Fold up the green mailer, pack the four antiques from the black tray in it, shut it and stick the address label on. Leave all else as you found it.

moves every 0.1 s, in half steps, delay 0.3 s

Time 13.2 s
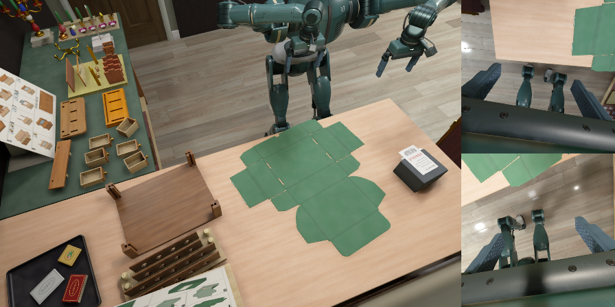C555 R559676472501600500402501481110e489634499 L642679463500600500402500481110e691634520

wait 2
L496500500499498503500
L488502500500496507500
L481502500499494510500
L474502500500492514500e501498502
L466500502500488519500e500494504
L459498502500484523500e503496505
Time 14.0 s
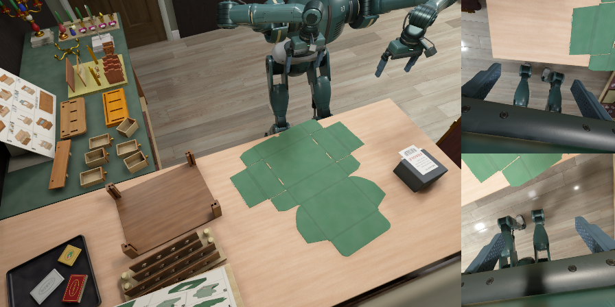C555 R559676472501600500402501481110e489634499 L640679463497600500402497479110e691635520

L452496502503482527500e505500504
L444492502504478533500e505500504
L438490503506474536500e506500506
L434482504509470541500e507500507
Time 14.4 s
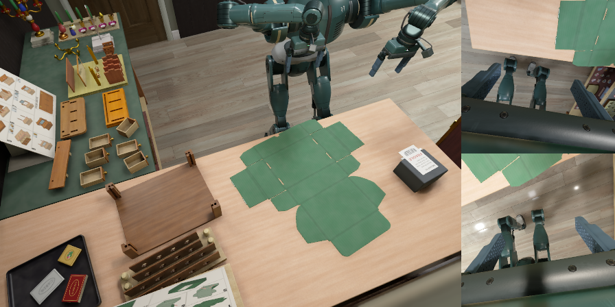C555 R559676472501600500402501481110e489634499 L631679463480598500407481468110e692634520

L430474501512466545500e507500507
L428466498515462547500e507500507
L429458495520458551500e509500506
L431450492527454554500e510502508
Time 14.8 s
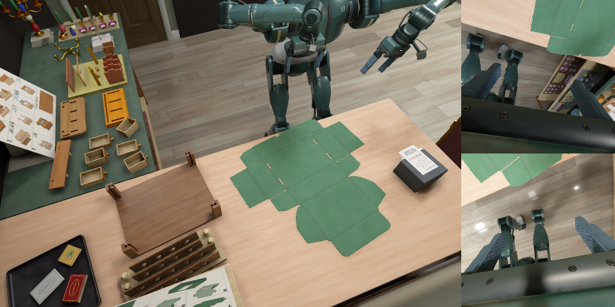C555 R559676472501600500402501481110e489634499 L620676464457590499422462450110e693634521

L438442487532452558500e510502508
L445434480537448559500e511502510
L456426471543444561500e511502510
L467424462549444563500e511502510
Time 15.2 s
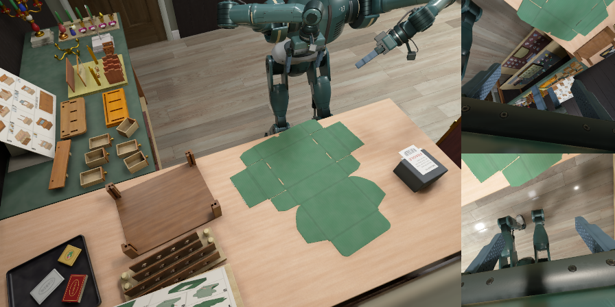C555 R559676472501600500402501481110e489634499 L605667463428569494459451423110e694634523

L484424451554442567500e511502510
L502430442560438569500e512502511
L520440433566436572500e512502511
L535454428568438571500e511502510
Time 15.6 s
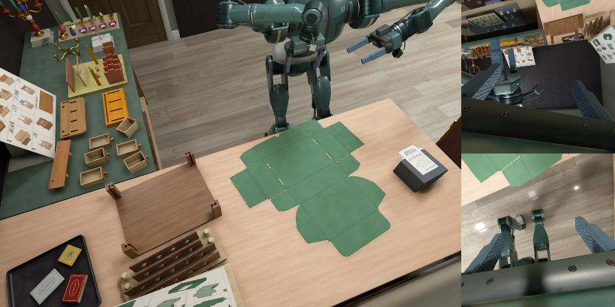C555 R559676472501600500402501481110e489634499 L596651456410537478513474404110e696634525

L543478426562440565500e507506503
L529508430544444548500
L508540438527450523500
L493564448517456504500e476522458
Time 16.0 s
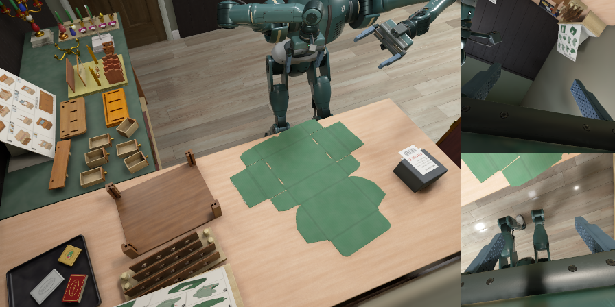C555 R559676472501600500402501481110e489634499 L601640442416510447552536423110e698634527

L492582458517458494500e476530454
L498600471524460485500e474532455
L503610486527462479500e472530459
L507618503531464474500e471530462
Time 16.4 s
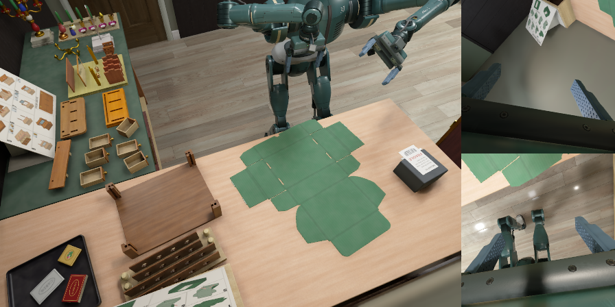C555 R559676472501600500402501481110e489634499 L602652429440514421570558458110e694639520

L519618519537462477500e471530466
L552600526549448500500e488522481
L586564528555430534500e508510502
L600530524549420559500e526498519
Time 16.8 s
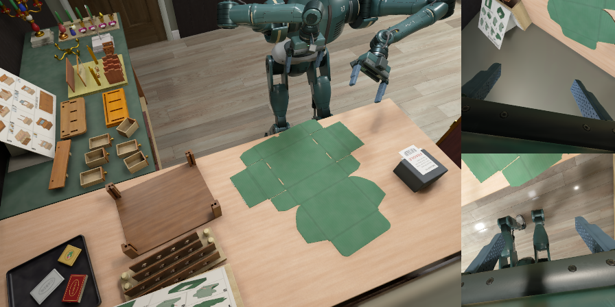C555 R559676472501600500402501481110e489634499 L603673428464537414585551486110e690643513

L597514526540418564500e530494526
L589510532535420563500e531494527
L581510539532420558500e530494529
L575508545530420555500e527494528
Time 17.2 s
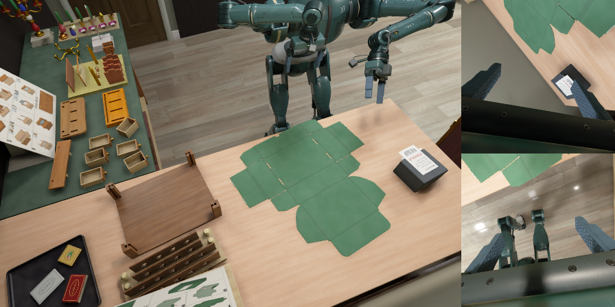C555 R559676472501600500402501481110e489634499 L623686435493564424553567552110e692646514

L566508548529422550500e526498526
L559506553527424547500e523498526
L554506556526424541500e523498526
L547502556523426537500e520498525
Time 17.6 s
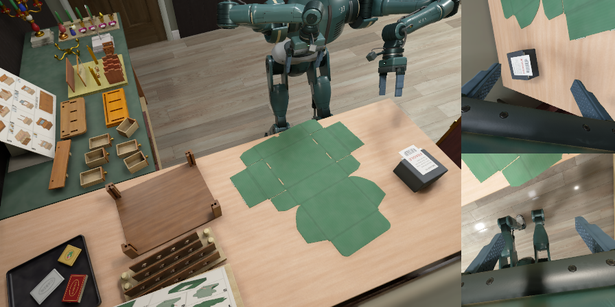C555 R559676472501600500402501481110e489634499 L639687444504579439487560579110e698645520

L542502556523430533500e520498525
L538500556522434531500
L531498556521438527500
L527496554521442522500
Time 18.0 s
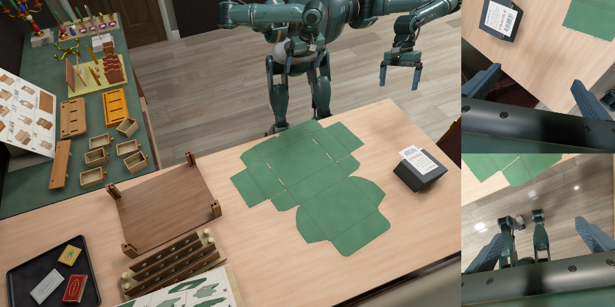C555 R559676472501600500402501481110e489634499 L648688454508589456438539568110e702645524

L523494552520446521500
L521494548518450517500
L518494548518454514500
L515494543517458513500
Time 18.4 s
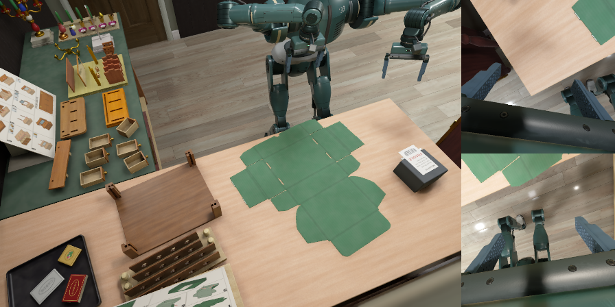C555 R559676472501600500402501481110e489634499 L655687467506597476407515534110e707645531

L513492539515462509500
L510492534514466508500
L509494530513472506500
L507494526510476505500
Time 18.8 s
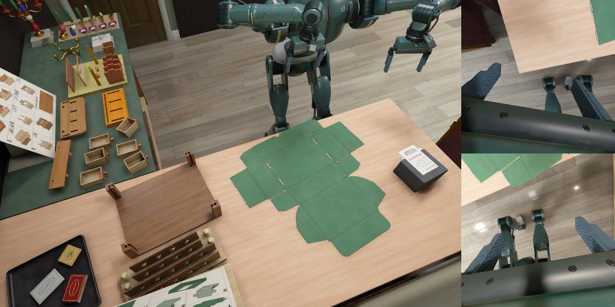C555 R559676472501600500402501481110e489634499 L658686476503599489400504504110e710646534

L507494522509480504500
L505496518507484503500
L503498512506488501500
L503498508
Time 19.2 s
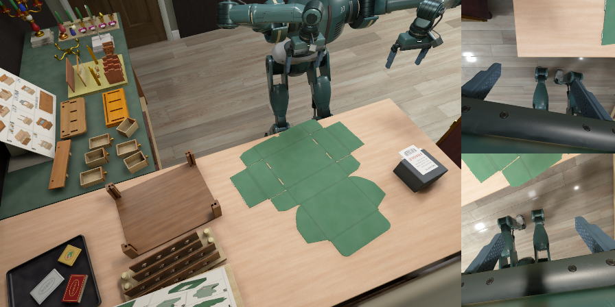C555 R559676472501600500402501481110e489634499 L660684481501600496401501487110e711646536

L501498502503498501500
hold
hold
hold
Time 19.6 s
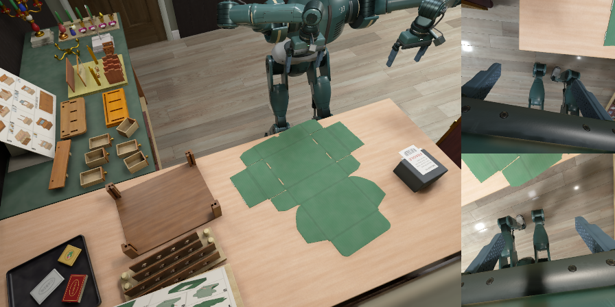C555 R559676472501600500402501481110e489634499 L661684484500600500402500480110e711646537

hold
R504502502501502497500
R510502505505506492500
R518504510507512489500
R526504512512518485500
R534504516514522482500
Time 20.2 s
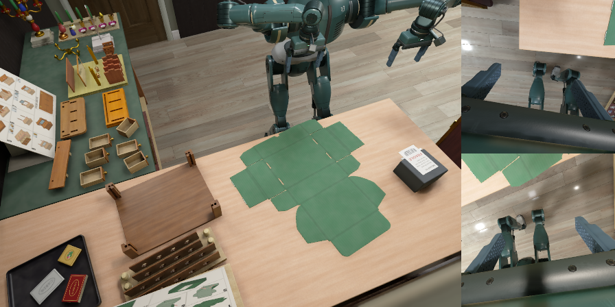C555 R559676473502600500402502482110e489634498 L661684484500600500402500480110e711646537

R542502521518528477500e496506500
R548500524523534473500e494506502
R555494524529538470500e493508500
R560488524535544469500
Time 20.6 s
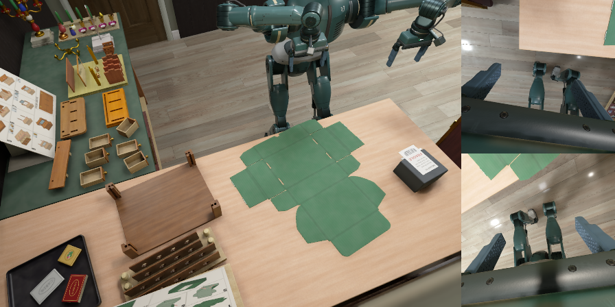C555 R565677476514599508401515496110e488636498 L661684484500600500402500480110e711646537

R563480524542550469500
R566470522548554467500
R567460517557558467500
R566450508567562467500e488516500
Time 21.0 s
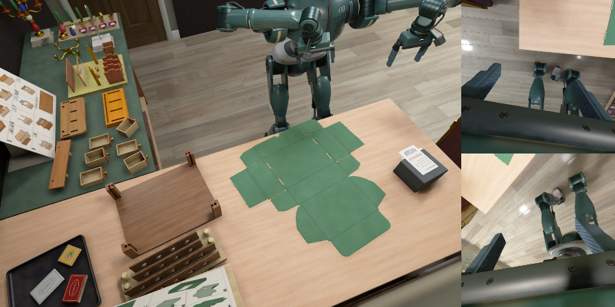C555 R577675481539590521410532530110e487638497 L661684484500600500402500480110e711646537

R563440496575566469500
R559432482582568469500
R550430466592568470500
R539428449601568469500
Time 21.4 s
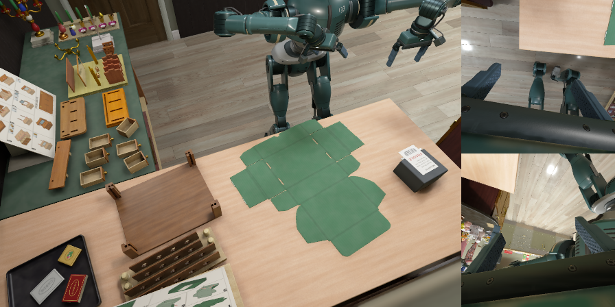C555 R591666483570565531441526577110e485641497 L661684484500600500402500480110e711646537

R527430431610568468500
R517436411617566469500
R504450394625564466500
R495472383629562464500
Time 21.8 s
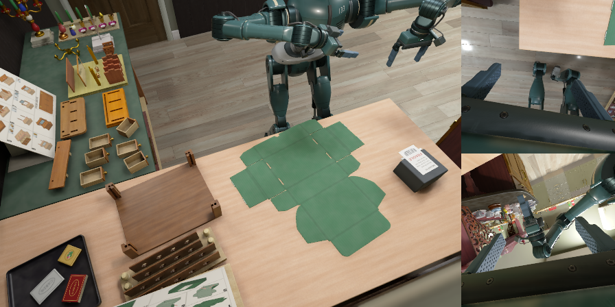C555 R600653477592531524481480596110e483645497 L661684484500600500402500480110e711646537

R489502382625560466500
R486532388617558471500
R486558403607556478500
R487572419597556486500e515500486
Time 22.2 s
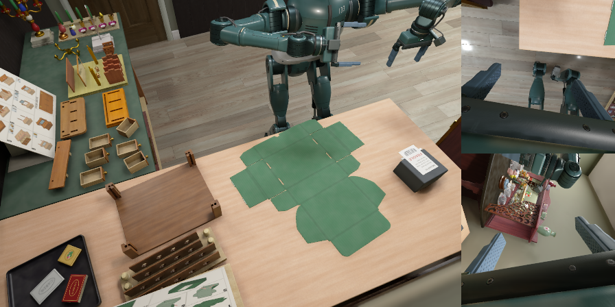C555 R601642453599497485502407536110e481650496 L661684484500600500402500480110e711646537

R486578436589554491500e520498483
R485574453581552497500e524490482
R479560466573550499500e527486483
R471552480568550500500e522488486
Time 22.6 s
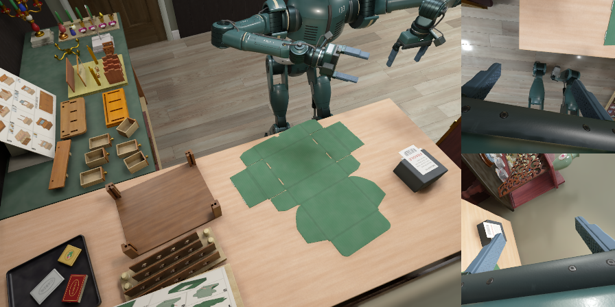C555 R598652435587505451489405471110e483651495 L661684484500600500402500480110e711646537

R460550492568552500500e520488490
R446552504570556499500e513488494
R436552514570558499500e506490498
R432552526569558497500e503494501
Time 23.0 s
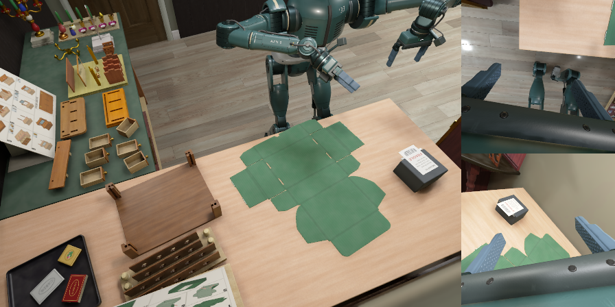C555 R593667427563539433464438430110e489648491 L661684484500600500402500480110e711646537

R433548540566556499500e501496502
R435540550562552501500e499496503
R439532557558548506500e501494502
R444524561552544507500e499496503
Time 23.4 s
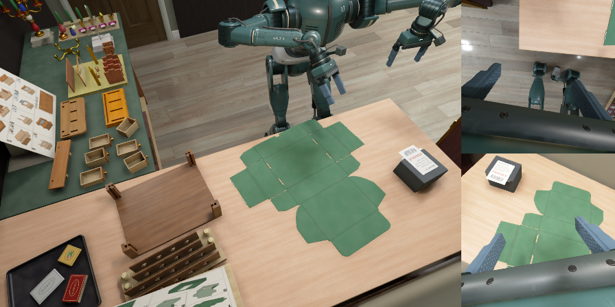C555 R580678431538571441433477429110e490647491 L661684484500600500402500480110e711646537

R451516564547540511500e498498501
R454508562542534511500e498498501
R459504559538530512500e500498500
R464500551531526511500
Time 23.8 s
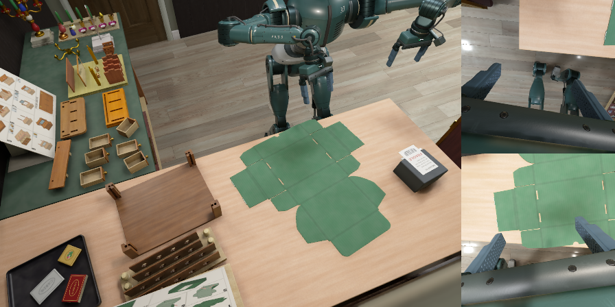C555 R568684443519591464413499451110e489646491 L661684484500600500402500480110e711646537

R469496545526520512500
R475494539523516509500
R480494532520512509500
R483496525514510508500
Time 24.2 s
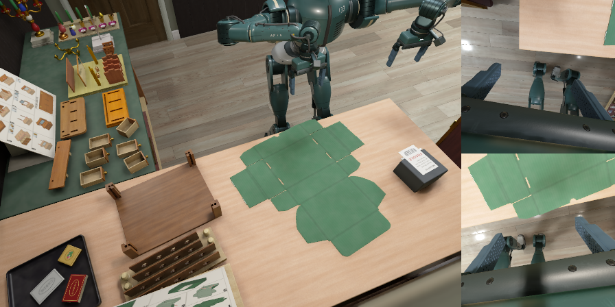C555 R560685455507599486404503471110e489646492 L661684484500600500402500480110e711646537

R489496516510506505500
R494498509
hold
hold
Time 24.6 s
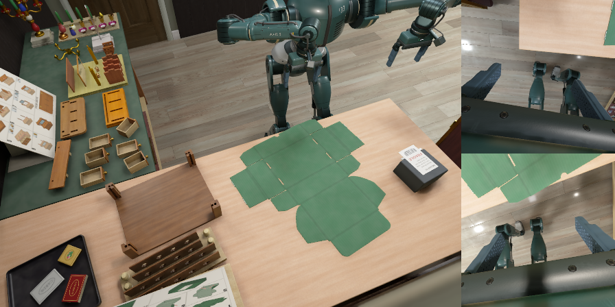C555 R556684461501600498402501479110e489645492 L661684484500600500402500480110e711646537

hold
B500499500
B500497501
B501493503
R500500500 B501490504
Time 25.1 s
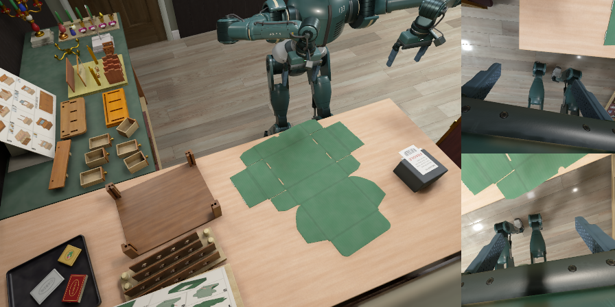C555 R555684462500600500402500480110e489645492 L661684484500600500402500480110e711646537

R500500500500502500500 B502487505
B502484507
B502481508
B502478509
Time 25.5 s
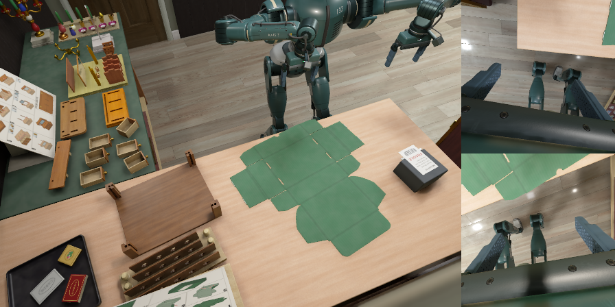C555 R553684461500600500402500479110e487645491 L658684483500600500402500479110e709646537

B503475510
B503473511
L500500500 B504471512
B504469513
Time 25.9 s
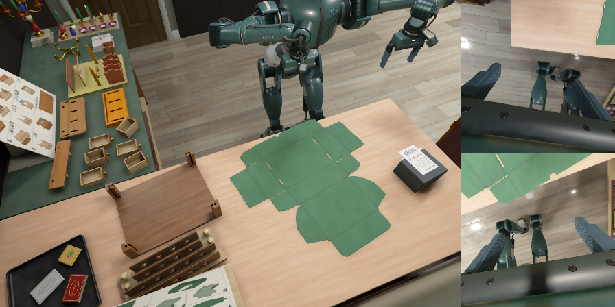C555 R547684457500600500403500477110e479645485 L652684482500600500403500477110e700646538

B504467513
B504465514
B505463515
B505462516
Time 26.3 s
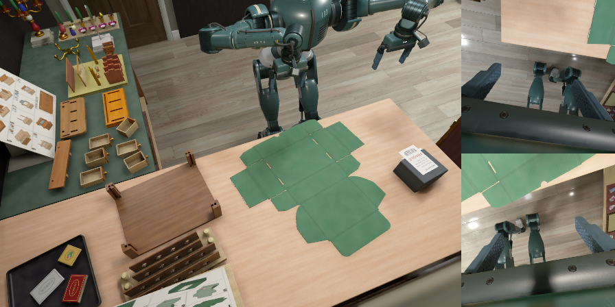C555 R539684452500600500404500473110e470645477 L643684481500600500404500473110e689646538

B505461516
B505460516
B505459516
B505459516
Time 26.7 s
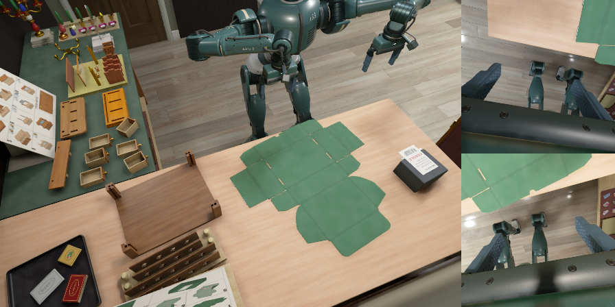C555 R530684444500600500405500469110e460645466 L632684478500600500405500469110e676646537

B505459517
B505460517
B505460517
B505460516
